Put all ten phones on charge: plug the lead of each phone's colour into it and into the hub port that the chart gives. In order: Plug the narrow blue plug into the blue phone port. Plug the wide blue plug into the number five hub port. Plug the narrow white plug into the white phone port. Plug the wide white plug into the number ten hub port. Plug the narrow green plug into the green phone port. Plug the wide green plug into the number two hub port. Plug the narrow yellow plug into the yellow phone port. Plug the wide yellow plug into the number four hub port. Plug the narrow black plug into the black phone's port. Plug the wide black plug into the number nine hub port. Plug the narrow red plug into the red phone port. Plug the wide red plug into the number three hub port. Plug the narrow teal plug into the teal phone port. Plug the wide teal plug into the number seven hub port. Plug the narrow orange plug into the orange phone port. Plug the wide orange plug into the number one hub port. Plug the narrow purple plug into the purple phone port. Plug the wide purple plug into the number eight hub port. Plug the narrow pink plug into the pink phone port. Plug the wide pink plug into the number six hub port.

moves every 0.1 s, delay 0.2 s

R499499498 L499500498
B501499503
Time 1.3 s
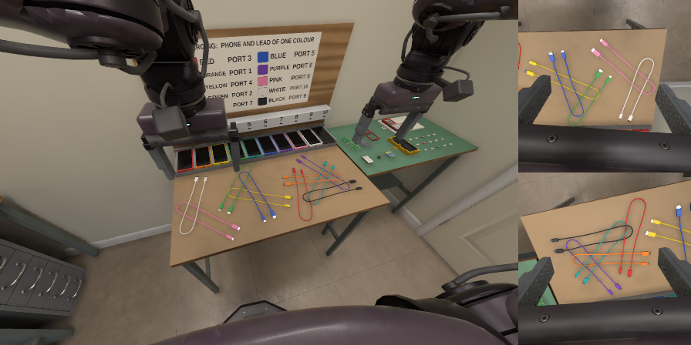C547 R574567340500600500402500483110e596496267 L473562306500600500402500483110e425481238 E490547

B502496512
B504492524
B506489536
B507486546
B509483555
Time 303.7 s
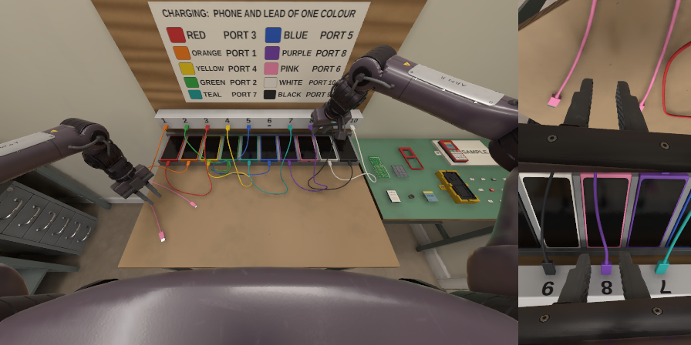C555 R556614374494592538401500483036e605544293 L403648320533592479553500585024e375551267 E500555

R527505447495462498500
R530505447496462498519
R532505447497463498500
R534505447497463497514e515500465
R534504451497466497500
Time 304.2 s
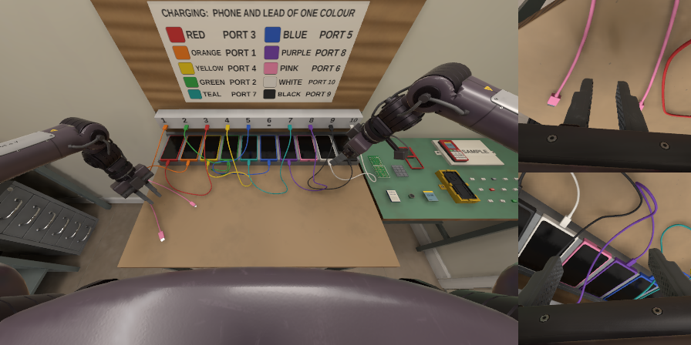C555 R570616345477595521435501424091e623547269 L403647320533592479553500585024e375551267 E500555

R532503457498470497506
R526503467499477498500
R518502478499484498500
R509501488499492499500
R503500496
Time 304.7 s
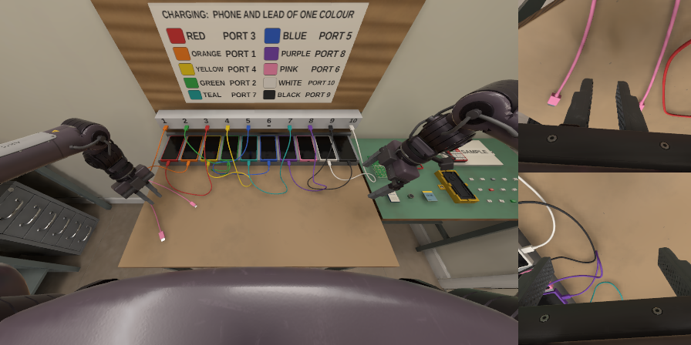C555 R586618323475597505484500401110e629549252 L403648320533592479553500585024e375551268 E500555

hold
hold
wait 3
R499500499
hold
hold
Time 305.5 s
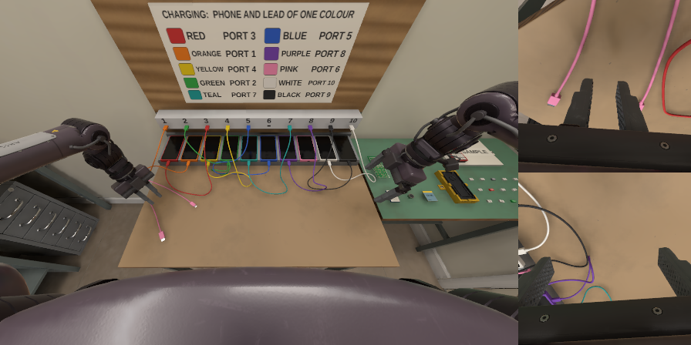C555 R588619321475597503488500401110e629549250 L403648320533592479553500585024e375551268 E500555

hold
B500496500
B500485500
B500470501
B499458501
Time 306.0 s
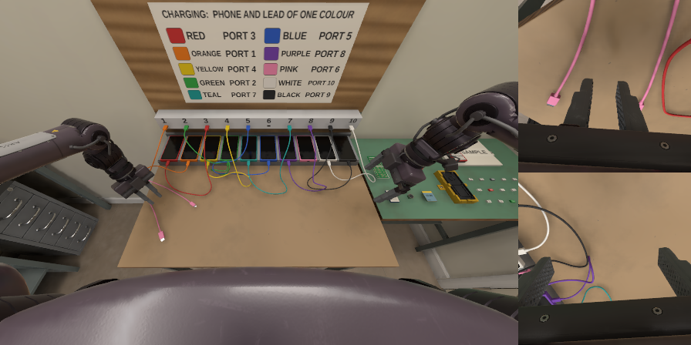C555 R588618321475597503488500401110e630549250 L403648320533592479553500585024e375551268 E500555

B499452500
B499452500
B500458500
B500470500
B500486500
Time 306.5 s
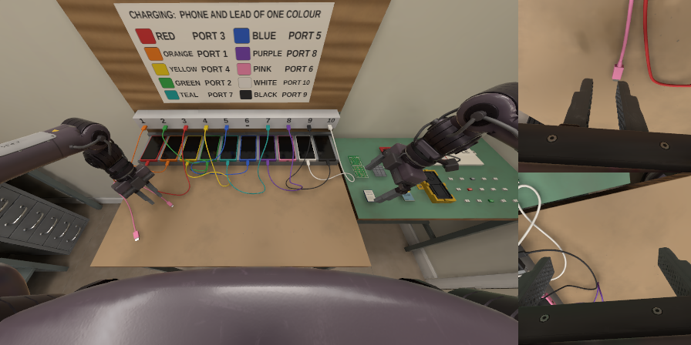C555 R587619321474597503488500401110e625549250 L402647320533592479553500585024e371551268 E500555

hold
hold
hold
hold
R504501499500500500500
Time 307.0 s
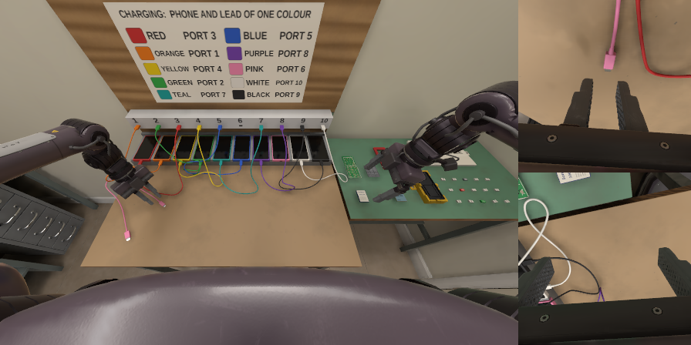C555 R588618322475597503488500401110e630549250 L403648320533592479553500585024e376551268 E500555

hold
hold
hold
L499508500500501500500
L499515501500503500500
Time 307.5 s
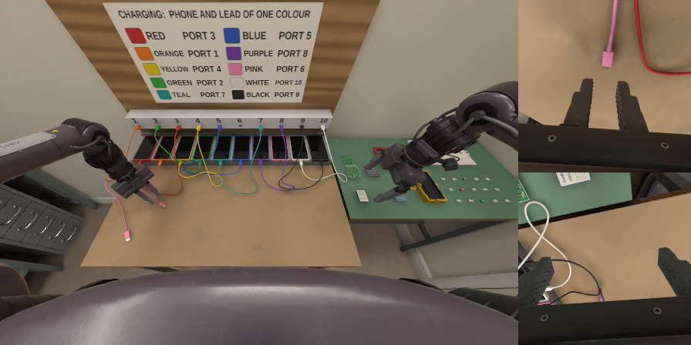C555 R588619322475597503488500401110e629549250 L403648320533592479553500585024e375551268 E500555

L500517501500503500500
L500516501500502500500
L499515500
L499512499501501500500
L500508499
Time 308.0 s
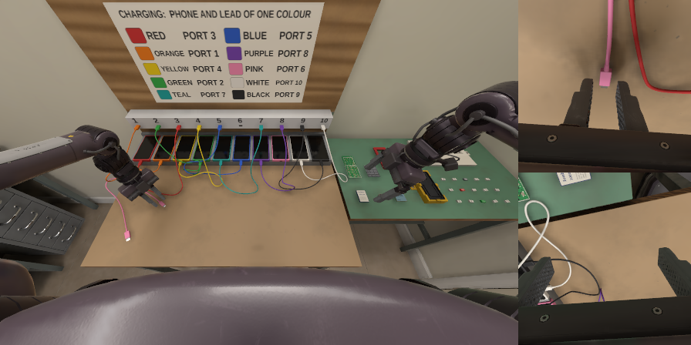C555 R588619322475597503488500401110e629549250 L403656321532592477557500582024e377554272 E500555

L501504499
hold
L500501499500500500476
hold
hold
hold
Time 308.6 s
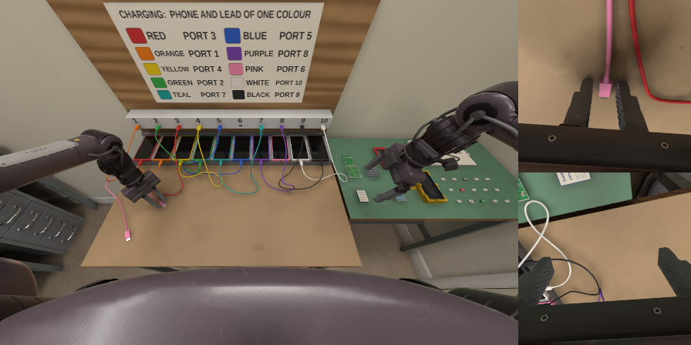C555 R588619322475597503488500401110e629549250 L402659321532592478557500582024e378555273 E500555

hold
hold
hold
hold
hold
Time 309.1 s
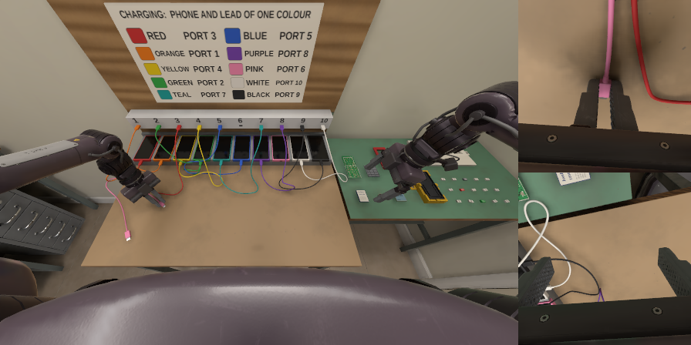C555 R588619322475597503488500401110e629549251 L402659321532592478557500582011e378555273 E500555

hold
L502489500500492500500
L504477499500483500500
L512474493501480500500
L523477486500481500500
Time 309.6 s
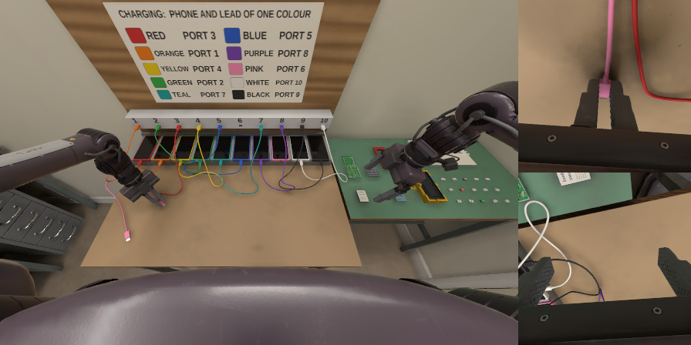C555 R588619322475597502488500401110e629549250 L403656321534592480550500587011e377555271 E500555

L533484479500483499500
L540491475500484499500
L545495473500484500500
L547495475500484500500
L549495480500483499500
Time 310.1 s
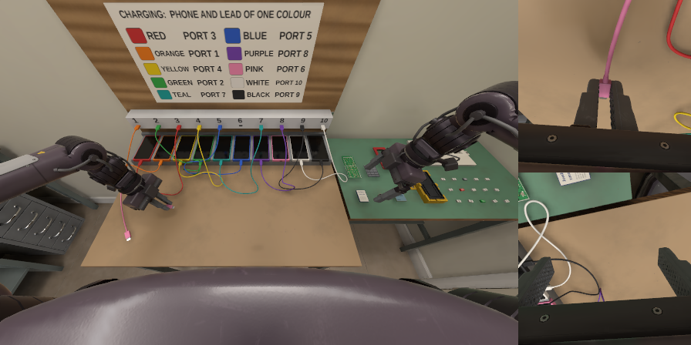C555 R588619322475597503488500401110e629549251 L419647312538592493517500598011e370553254 E500555

L552495486500482499500
L553495493500481499500e503500518
L554495499500480499500
L554496502500479500500
L554496501500478500500
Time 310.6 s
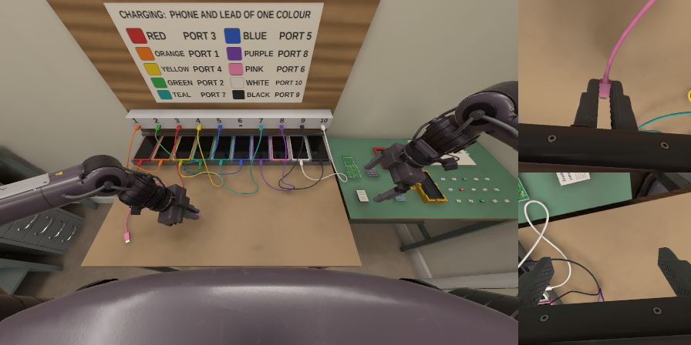C555 R588619322475597503488500401110e629549251 L448645305538592507483500599011e369554252 E500555

L553495503500478499500
L552495504500478499500e535506558
L551494508500476500500
L549493513500475500500
L546492518500475500500
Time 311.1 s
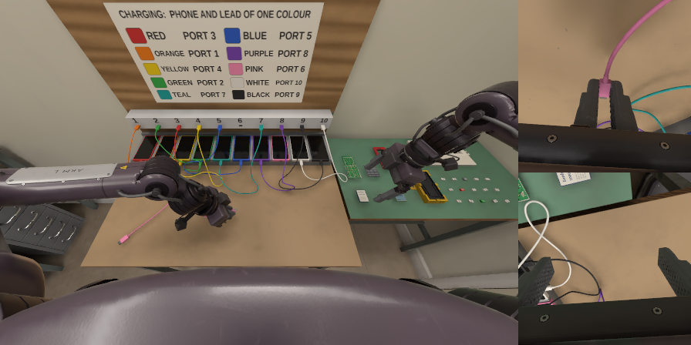C555 R588619322475597503488500401110e629549251 L478642307532592522444500583011e382557279 E500555

L543492521500474500500
L541491524500473500500e567499534
L538492526500473499500e565493524
L533493531501474499500e558486517
L526496537501476500500e551488510
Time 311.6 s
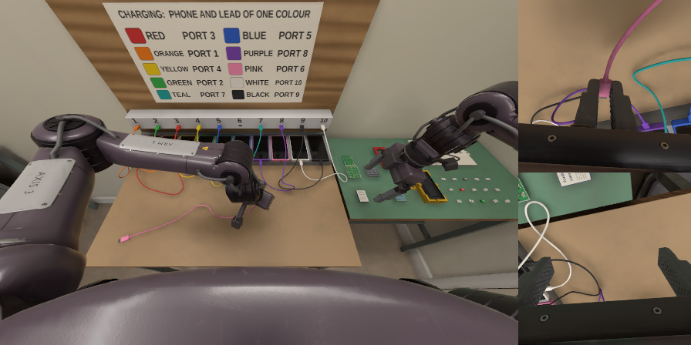C555 R587619322475597503488500401110e629549250 L502638319517592534411500546011e415559305 E500555

L518498542500478500500e537495506
L511502544500482499500e529501501
L507509541501486499500
L505515536501490500500
L506518529
